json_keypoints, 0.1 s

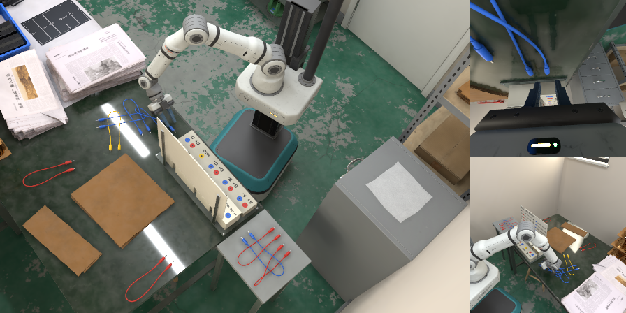R 457 -277 52, 18 68 -71, -97 26 0, 28. Base. Camera 1410 468 1888, -46 -19 -87, -54 84 10
{"arm": {"points": [435.5, -358.8, 137.2, 480.8, -283.3, 52.2, 434.1, -270.6, 52.3]}, "base": [0.0, 0.0, 0.000]}

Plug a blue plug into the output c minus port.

{"arm": {"points": [435.3, -358.3, 131.9, 478.6, -282.1, 47.0, 436.7, -270.8, 46.9]}}
